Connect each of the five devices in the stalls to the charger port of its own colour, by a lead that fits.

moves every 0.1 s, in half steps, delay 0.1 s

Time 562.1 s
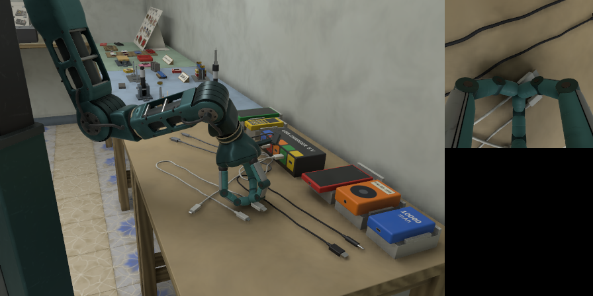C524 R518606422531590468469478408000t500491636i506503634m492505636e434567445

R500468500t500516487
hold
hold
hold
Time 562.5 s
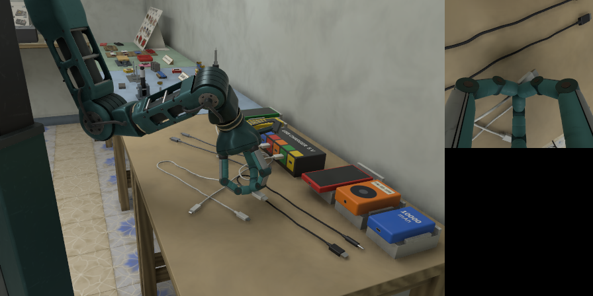C524 R517600422531590468469478408000t500491637i506503634m492505637e436567445

R494486524498486500500
R488476549498474500500
R482478567498468500500
R481486575498466498500m521488480
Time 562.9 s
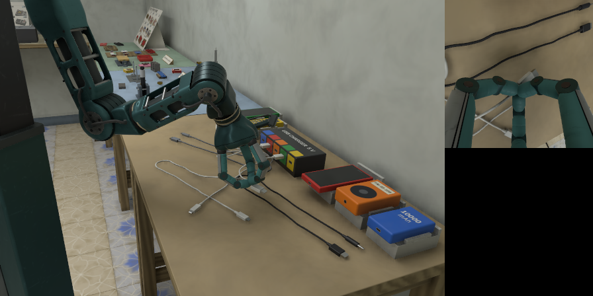C524 R516596429535589472480477405000t500491637i506503634m492505637e434568447

R483492579498464498500
R483496577498464498500
R485498575500466498500
R487500573500466500500
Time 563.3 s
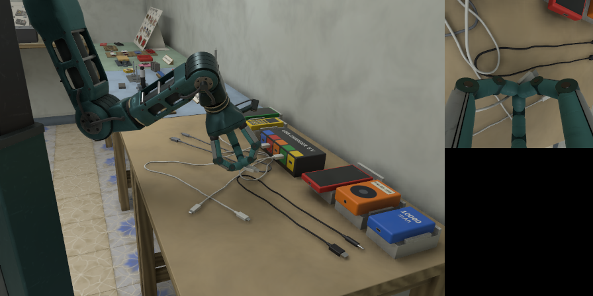C524 R512595446543588480506476403000t500491637i506503635m492505637e430569451

R492502572498466500500
R492504572498466498500
R492506572500464498500
R496506572500464498500
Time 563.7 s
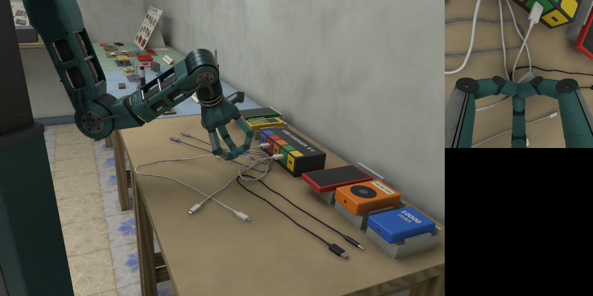C524 R510595463547588491530474408000t500491637i506503635m492505637e429569454

R500506570500466498500
R502510568500466498500
R506512569500464498500
R512514567500464498500
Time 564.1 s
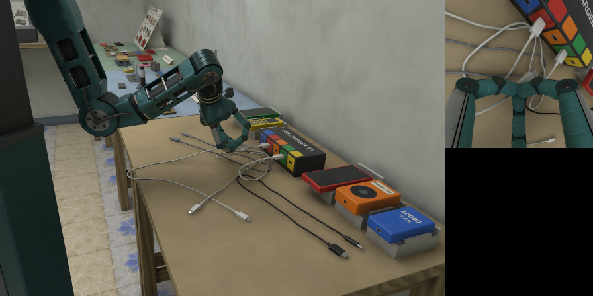C524 R510597478550587503553473419000t500491637i506503635m492505637e431569457

R522516562500466498500
R529516555502470498500
R533514539502482500500t500517485i481489482m522487478
R532508525500492500500t500517486i482489483m522488479
